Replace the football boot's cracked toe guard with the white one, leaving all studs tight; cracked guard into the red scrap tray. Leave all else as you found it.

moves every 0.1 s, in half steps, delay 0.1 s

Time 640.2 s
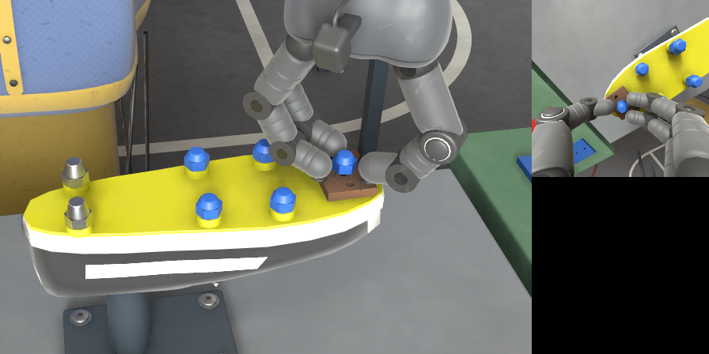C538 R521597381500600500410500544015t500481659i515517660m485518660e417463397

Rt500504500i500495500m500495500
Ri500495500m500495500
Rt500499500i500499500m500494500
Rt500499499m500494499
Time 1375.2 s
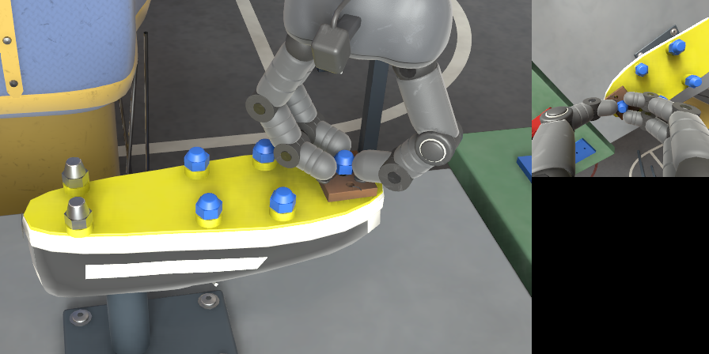C538 R521597380500600500411500545007t500485659i515513660m485514660e416464396

Ri500494500m500495500
Ri500500499m500494500
R502500501498498499500t500502500i500499499m500499499
R502500501500496500500t500504499i500498498m500498498
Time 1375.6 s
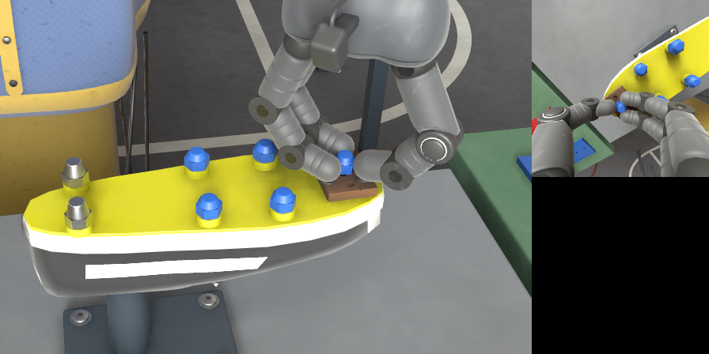C538 R520597381500600500411500545006t500482659i515510661m485511661e416463396

R502498501500496500500t500505498i500497498m500498497
Rt500501499i500500499m500500499
Rt500497500i500506500m500505500
Rt500494500i500510500m500509500
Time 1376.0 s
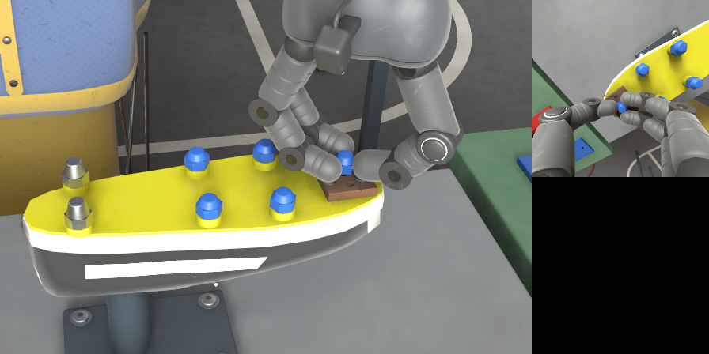C538 R521597381500600500410500543005t500484658i515510660m485512660e416463397

Rt500494500i500510500m500509500
hold
Rt500499500i500503500m500502500
hold
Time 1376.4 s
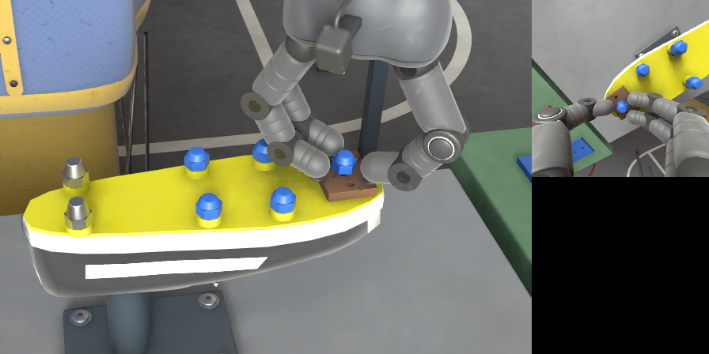C538 R521597380500600500410500543021t500478658i515521660m485521660e416463397

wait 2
R499498502500502500500
R498498503500504500500t500505500i500496500m500496500
R499498504500504500500t500506500i500495500m500495500
R500498503i500495500m500495500
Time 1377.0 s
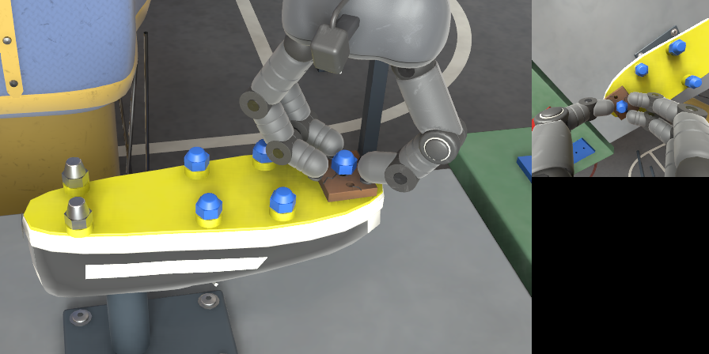C538 R520597381500600500411500545014t500482658i515518660m485518660e416463396

Rt500503500i500495500m500495500
Rt500498500i500495500m500495500
Ri500495500m500495500
Ri500495500m500495500
